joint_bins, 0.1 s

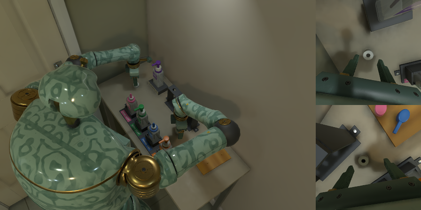R joints 93 32 -119 98 -116 70 -77, 451 -162 876, 0 1 -100, -81 -59 -1, 82. L joints 75 19 -83 49 103 -93 5, 597 198 876, 0 0 -100, -81 -59 0, 51. Torso joints 373. Base. Camera -161 -427 2025, 48 31 -82, 53 -85 -1

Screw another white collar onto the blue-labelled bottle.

128 128 128 128 128 128 128 191 128 128 128 128 128 128 128 119 128 128 128 128
